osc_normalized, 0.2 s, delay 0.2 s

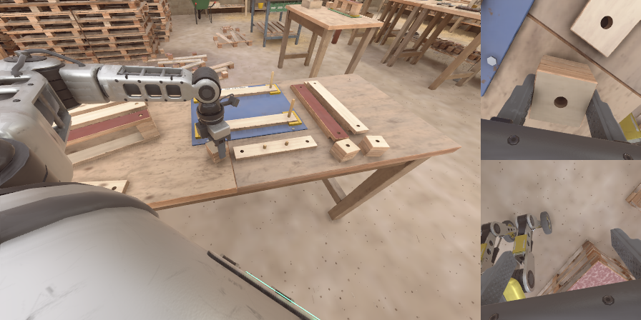R 263 -385 312, 0 0 -100, 0 -100 0, 110. L 381 272 47, 0 0 -100, -47 -88 0, 54. Base. Head 29 52. Camera 107 36 434, 54 30 -78, 48 -88 0

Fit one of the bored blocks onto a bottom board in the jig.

[0.000, 0.000, 0.000, 0.000, 0.000, 0.000, -1.00, 0.132, 0.174, 0.199, 0.003, 0.000, -0.141, 0.19, 0.000, 0.000, 0.000, 0.000, 0.000]
